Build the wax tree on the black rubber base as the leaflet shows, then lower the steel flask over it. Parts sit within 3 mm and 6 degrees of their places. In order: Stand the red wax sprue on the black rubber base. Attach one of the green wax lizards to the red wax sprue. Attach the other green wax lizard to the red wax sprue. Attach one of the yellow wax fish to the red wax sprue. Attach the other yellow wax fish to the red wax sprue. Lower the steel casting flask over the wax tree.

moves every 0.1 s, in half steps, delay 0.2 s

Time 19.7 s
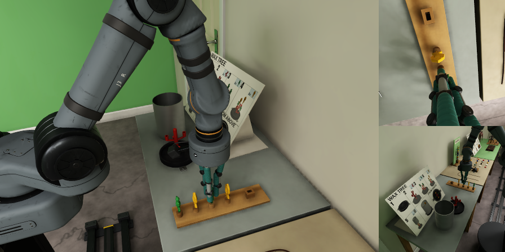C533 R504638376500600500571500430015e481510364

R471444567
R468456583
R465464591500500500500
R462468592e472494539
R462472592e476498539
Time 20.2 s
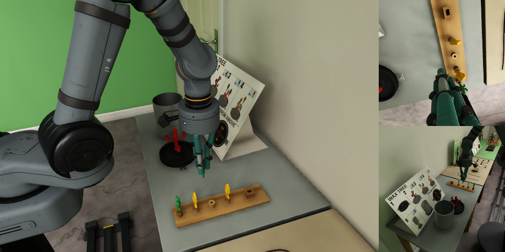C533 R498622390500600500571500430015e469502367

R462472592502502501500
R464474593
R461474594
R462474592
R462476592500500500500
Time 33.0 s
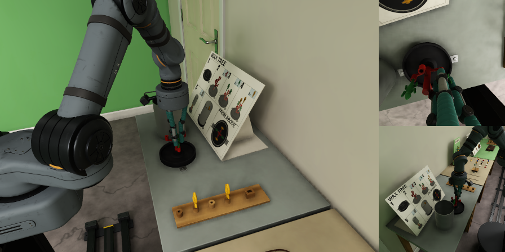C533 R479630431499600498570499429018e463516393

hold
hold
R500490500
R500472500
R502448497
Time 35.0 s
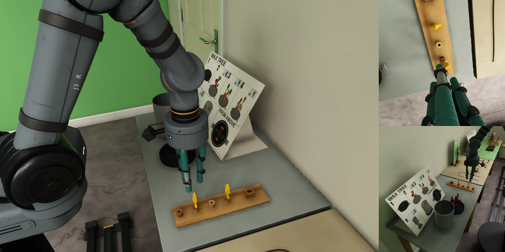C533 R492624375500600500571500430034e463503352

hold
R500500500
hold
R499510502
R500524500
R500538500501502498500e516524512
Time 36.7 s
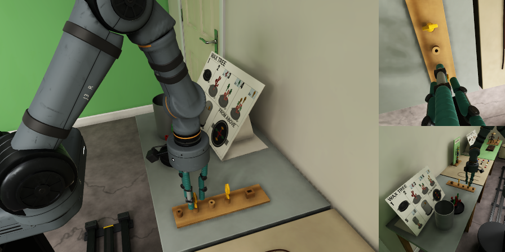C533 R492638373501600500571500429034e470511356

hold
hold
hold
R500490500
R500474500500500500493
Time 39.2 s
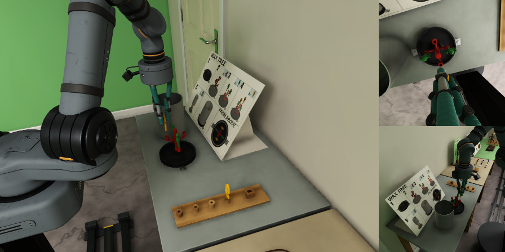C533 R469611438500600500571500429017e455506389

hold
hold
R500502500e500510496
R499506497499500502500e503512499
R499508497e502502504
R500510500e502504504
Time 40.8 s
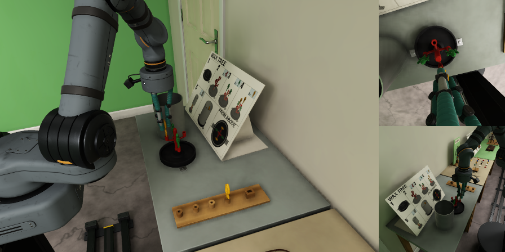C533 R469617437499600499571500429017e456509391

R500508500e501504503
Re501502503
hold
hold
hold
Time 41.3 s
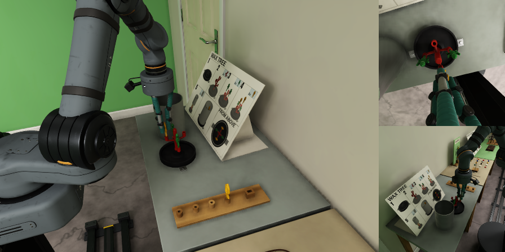C533 R469620437499600500571501429017e456510392

hold
R502500501500500500516
hold
R500500500
hold
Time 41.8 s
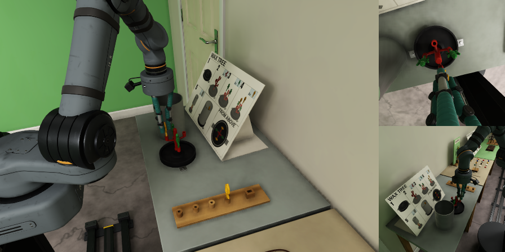C533 R469620437499600500571501429019e456510392

hold
hold
R500494500
R500476500
R505458496
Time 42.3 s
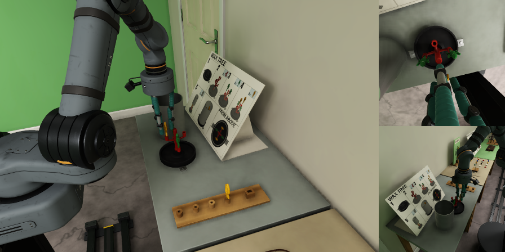C533 R469620437499600500571501429033e456510392

R514442481
R528442461
R549470439
R564502419
R569520414
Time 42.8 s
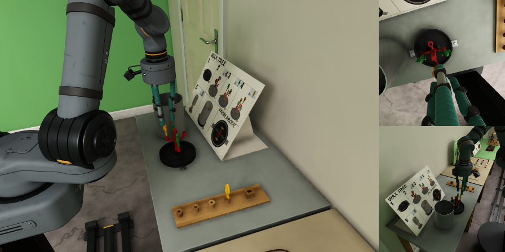C533 R472608433499600500571501429033e455505384

R568524415
R567526417
R566526416
R567528414
R567528417499498497500
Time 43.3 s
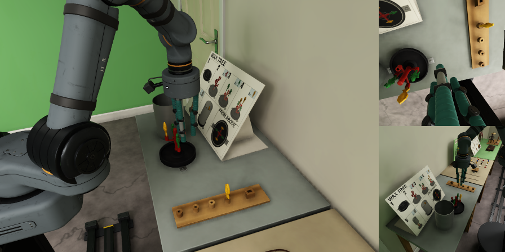C533 R490612411499600500571501429033e463504371

R566528419
R564530422
R556530431e532526463
R543528444e526526469
R526524465e520514486
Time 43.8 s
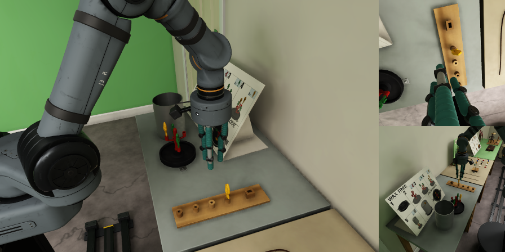C533 R508620388499600500572500430033e473508361

R515520483
hold
R501502498
hold
hold
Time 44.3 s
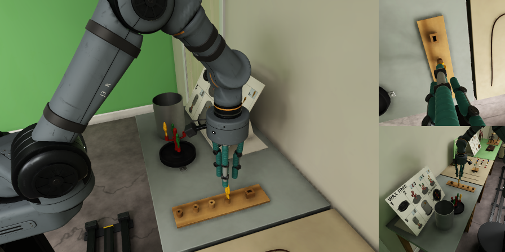C533 R516626380500600500571500430033e478512357

R500516500
R498534499500502500500
R498544499
R500544500
R500538500
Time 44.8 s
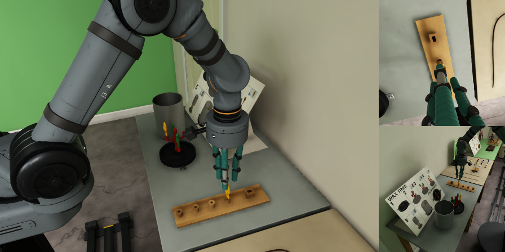C533 R515629379500600500571500430033e479514358

R500526500
R500514500
hold
hold
hold
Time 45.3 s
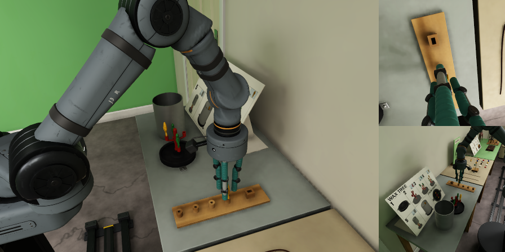C533 R515638379500600500571500429033e483518360

R500500500500500500479
hold
hold
hold
hold
hold
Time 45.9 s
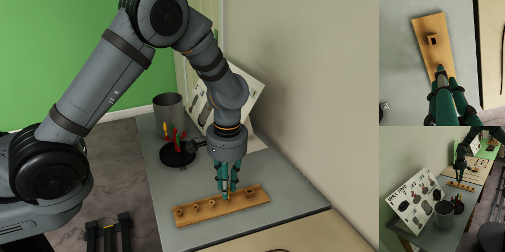C533 R515638379500600500571500429021e483518360

R500490500
R500472500500500500493
R495452509500500500504
R486434527
R474430550
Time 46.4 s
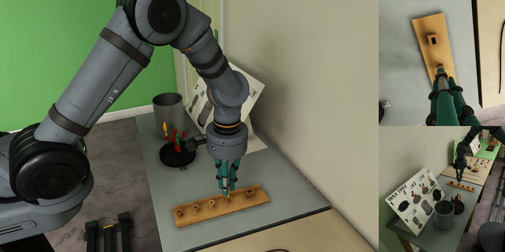C533 R515635379500600500571500429017e482517359

R463442571
R458456584
R456466591
R455470592
R454472594
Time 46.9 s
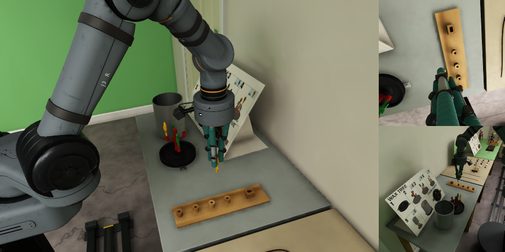C533 R508619394500600500571500429017e472508364

R454472594
R457474593
R455476592
R455480592
R458488587e485512552
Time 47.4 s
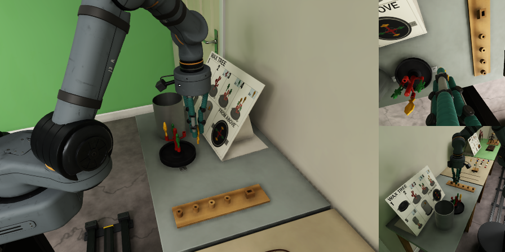C533 R495611419500600499571500429017e466507378

R463500576e488518547
R473510552503500499500
R487518525
R498516508
R500510500
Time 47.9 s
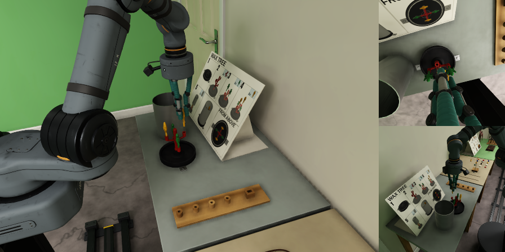C533 R485609440500600499571499429017e462510392

R500504500
hold
hold
hold
hold
R500502500496500500500
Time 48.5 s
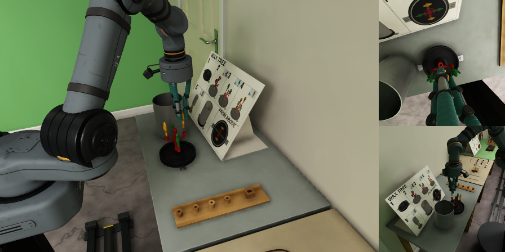C533 R484612442500600500571500429017e462511393

R502506501494500499500
R502510501496500500500
R502510501
R500510500
R500510500
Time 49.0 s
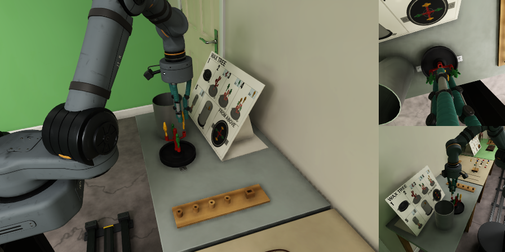C533 R484613442500600497571498429017e463512395

R500512500
R500510500
R500510500
R500510500
R498512499
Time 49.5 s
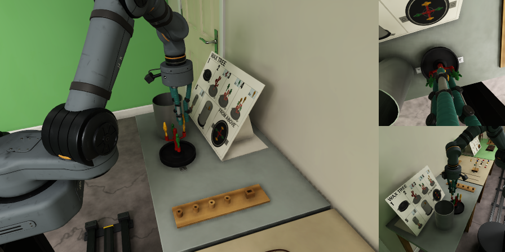C533 R484616442500600497571498429017e463513396

R498512499
R500510500
R500508500
R500506500
hold
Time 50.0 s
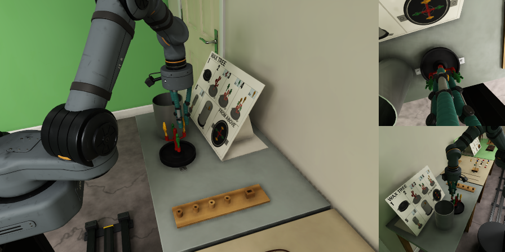C533 R484619442500600497571498429017e463514397

hold
hold
hold
R500500500500500500510
R500500500500500500507
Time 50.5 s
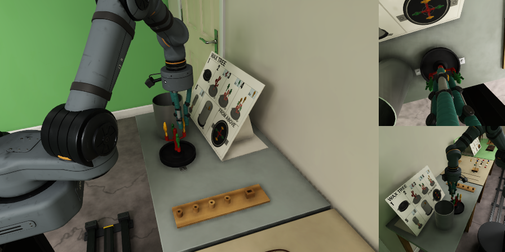C533 R484620442500600497571498429017e464515397

hold
hold
hold
hold
hold
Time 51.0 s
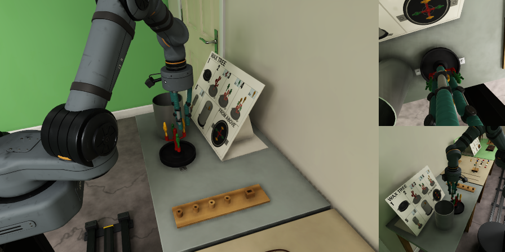C533 R484620442500600497571498429024e464515397

hold
hold
hold
hold
R500480500500500500540
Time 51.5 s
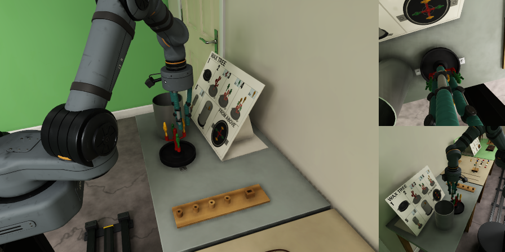C533 R484620442500600497571498429024e464515397

R499458502500500500540
R493436515500500500540
R486428534500500500540
R474446566500500500540
R462472592500500500540
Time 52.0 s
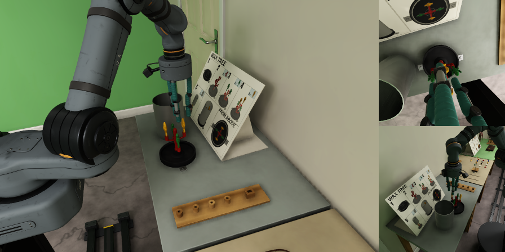C533 R483609444500600498571498429043e462511396

R458492603500500500540
R457502605503500499540
R461508591503500499540
R467512576503500499540
R480516551503500499540
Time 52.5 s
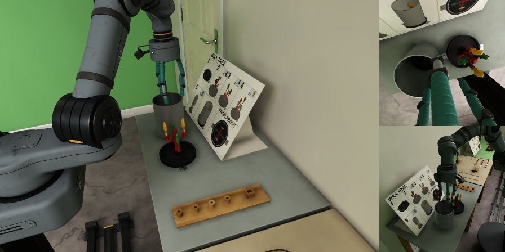C533 R473604468500600499571499429078e457515412

R490518527503500499537
R496512510
hold
hold
hold
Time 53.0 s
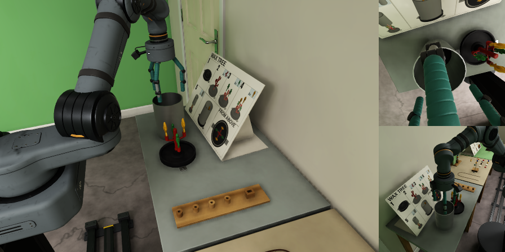C533 R469607477500600500571500429122e455520422

R502512504
R503524507
R503534507
R502540504
R501542498
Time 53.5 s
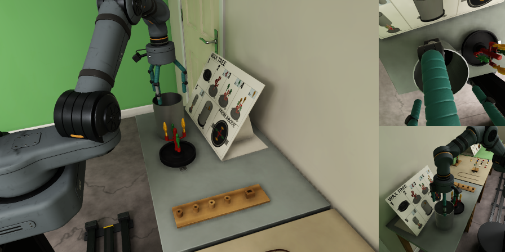C533 R469611478500600500571500429128e455521423

R500536500
R498528499
R500520500e503514499
R500510500e502512497
hold
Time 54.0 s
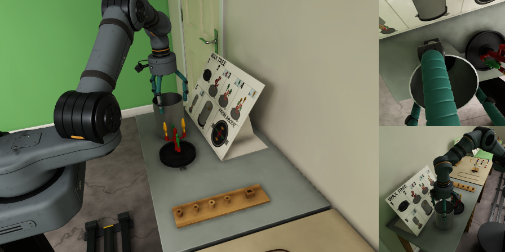C533 R469620479500600500571500429128e456526425

hold
hold
R500500500500500500477
hold
hold
hold
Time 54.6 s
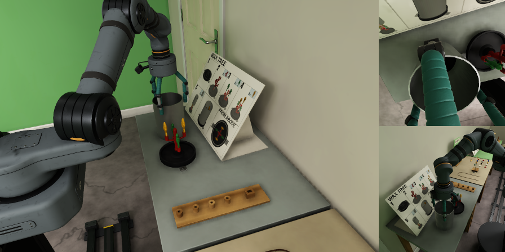C533 R469621479500600500571500429127e456527424

hold
hold
R500492500
R500474500
R501442498
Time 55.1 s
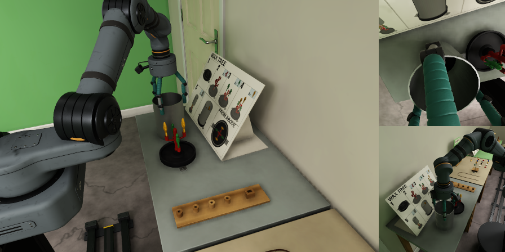C533 R469621479500600500571500429119e456527424

R501410498
R501388491
R504386479
R506392464
R509402447
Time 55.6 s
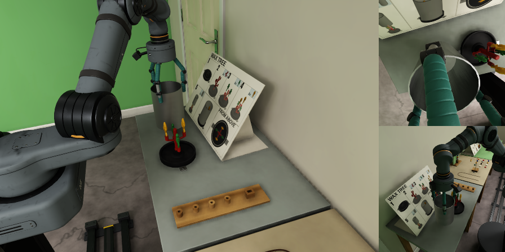C533 R470605478500600499571500430119e455520421

R513412433
R517424419
R518438410
R520448402
R518466405
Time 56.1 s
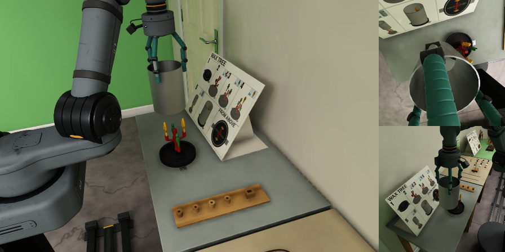C533 R473581463500600500571500430119e454507406

R515488418
R508506441
R503514472
R499512490
R498506499
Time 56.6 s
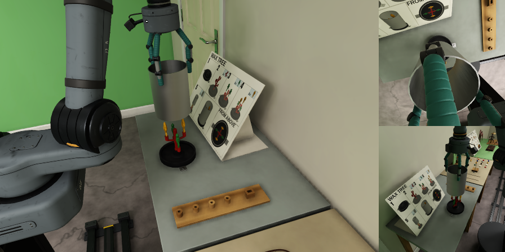C533 R477576441500600501571500430119e454499386

hold
hold
hold
hold
hold
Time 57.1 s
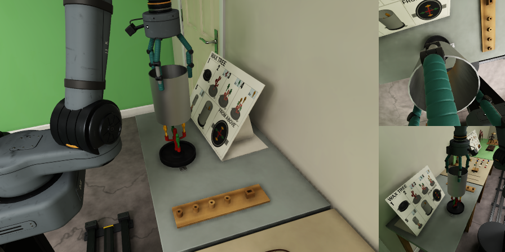C533 R477578440500600500571500429119e454500385

R499494497
hold
R499494497
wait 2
R497510498
R497528498
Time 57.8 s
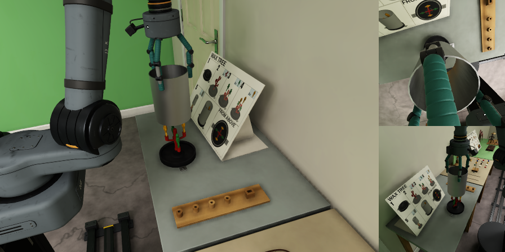C533 R478578440500600500571500429119e454500385

R497550498
R498566499
R498576499
R497576498e515524518
R497572498
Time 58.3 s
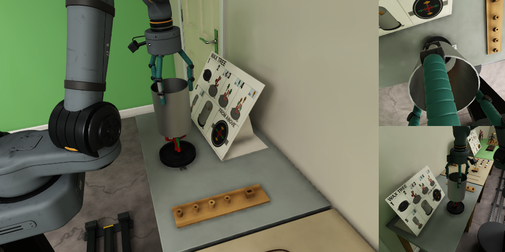C533 R477592440500600500571500429119e455501386

R499566497
R498554499
R498542499
R499526497
R499516497
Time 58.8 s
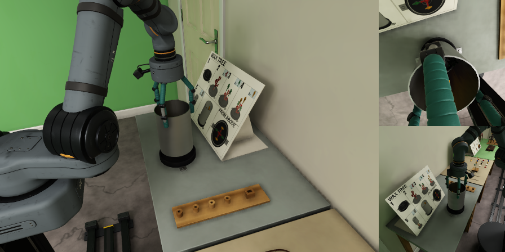C533 R477612440500600500571500429119e458507391

hold
R498498499
hold
hold
R500496500
R500500500
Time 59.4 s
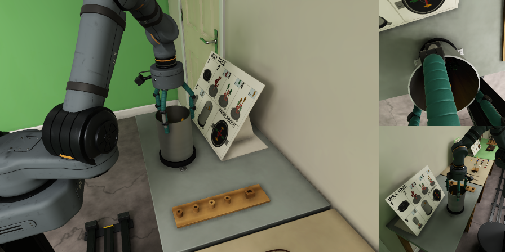C533 R477616439500600500571500429119e459509393

R499504502
R498504499
R498504499
R498504499
R498504499
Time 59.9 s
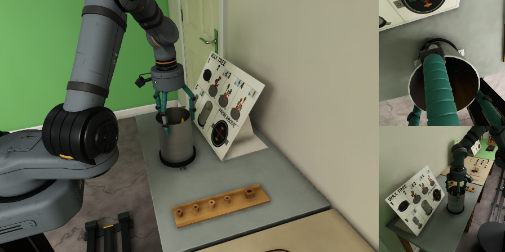C533 R477618440500600500571500429119e459510394

R498504499
hold
R498504499
hold
hold
R499506497500500500510
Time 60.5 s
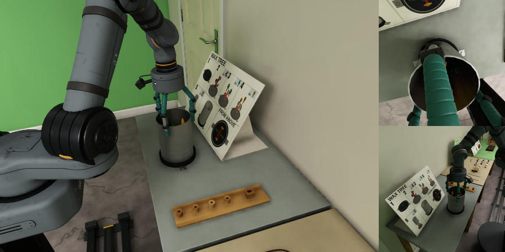C533 R477619440500600500571500429119e460510395

R499504497
hold
R500496500
R500488500
R500478500
R500466500
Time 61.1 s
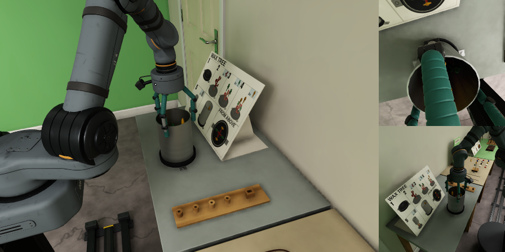C533 R477619439500600500571500429128e460511395

R500454500
R500444500
R502438501
R502442501
R500450500
